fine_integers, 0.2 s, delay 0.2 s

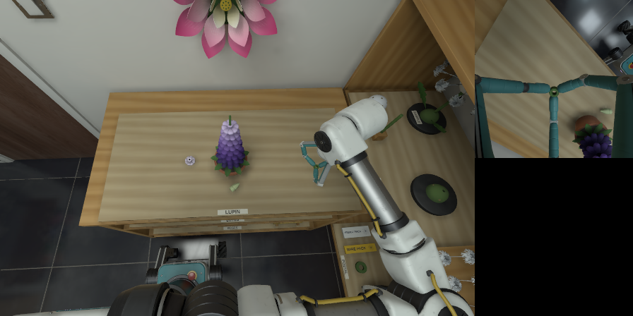R 415 -526 908, 1 0 -100, -22 98 0, 13, tips 0 -13 167, 11 6 167, -10 6 167. Base. Camera 169 -247 1587, 40 -4 -91, -5 -100 2
41480,-52646,90783,-3403,31159,-10,1262,0,-1324,16687,1139,649,16700,-1033,568,16716,0,0,0

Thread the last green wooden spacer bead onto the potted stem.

43874,-45378,100182,-2722,31306,36,920,0,-1259,16702,1010,614,16624,-832,479,16606,0,-8,0
